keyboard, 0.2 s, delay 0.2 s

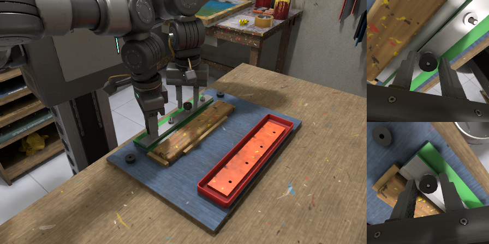R -90 445 579, 0 100 0, -36 0 93, 34. L 5 446 696, 0 100 0, -99 0 14, 34. Camera 507, -1 59 81, 100 2 0

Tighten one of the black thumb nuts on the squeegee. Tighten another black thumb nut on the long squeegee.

R> q25 L> q25
